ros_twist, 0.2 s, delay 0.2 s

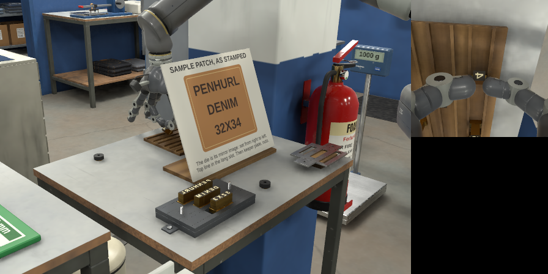R 666 -384 36, -4 -5 -100, 79 -61 0, 7, tips 0 -17 158, 30 116 164, 0 14 160, -30 115 165. Base. Camera 418 760 446, 11 -93 -35, -99 -12 1

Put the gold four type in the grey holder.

twist: {linear: {x: -0.011, y: -0.018, z: 0.000}, angular: {x: 0.48, y: -0.41, z: 0.00}}
gripper: {position: 0.004}
thumb: {thumb_x: 0.000, thumb_y: 0.000, thumb_z: 0.000}
index: {index_x: 0.000, index_y: 0.000, index_z: 0.000}
middle: {middle_x: 0.000, middle_y: 0.000, middle_z: 0.000}
ring: {ring_x: 0.000, ring_y: 0.000, ring_z: 0.000}
cmd_vel: {linear: {x: 0.000, y: 0.000}, angular: {z: 0.00}}
